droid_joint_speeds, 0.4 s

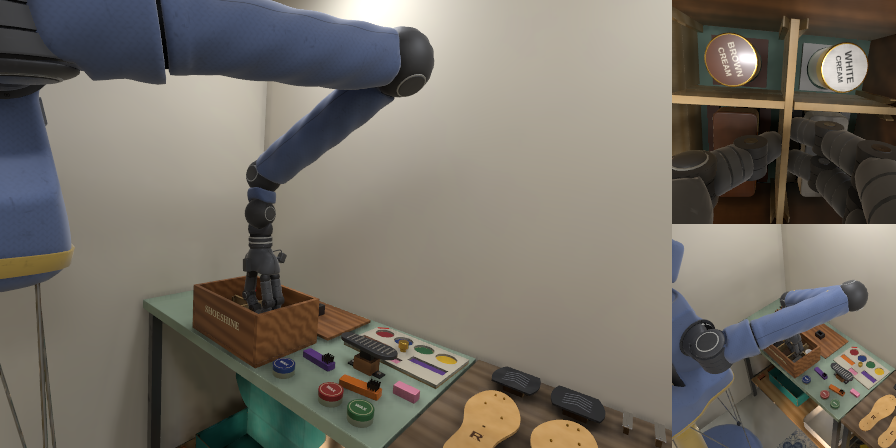R joints 101 29 -127 123 -63 -9 -85, 575 -147 72, 0 -8 -100, -9 -99 8, 0, tips 0 -11 176, 15 11 177, -15 11 177. Torso joints 777. Base. Camera -38 -796 421, 81 57 -11, 58 -81 7

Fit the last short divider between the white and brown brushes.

[0.00, 0.00, 0.00, 0.00, 0.00, 0.00, 0.00, 0.97, 0.000, -0.030, 0.013, 0.000, 0.027, 0.010, 0.000, 0.027, 0.010, 0.000, 0.000, 0.000, 0.000]
